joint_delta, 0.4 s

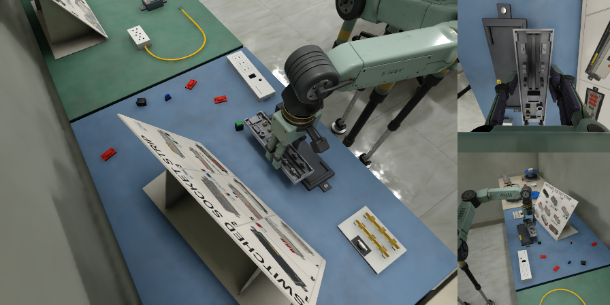R joints -93 109 87 96 70 91 -107, 605 350 72, 1 -1 -100, 97 24 0, 55. Torso joints 582. Base. Camera 825 627 632, -14 -49 -86, -95 31 -2

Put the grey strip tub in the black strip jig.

R489490512508511491509489 B500500500
